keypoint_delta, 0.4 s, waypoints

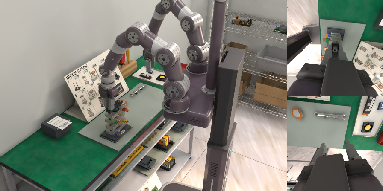R 40 1121 2017, 0 100 1, 30 -1 95, 63. L -180 1109 1578, 0 100 0, -79 1 61, 23. Base. Camera 1324, 0 55 83, 100 0 0

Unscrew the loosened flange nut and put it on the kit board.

R499500500 L500501500533499517466500484 B501500500
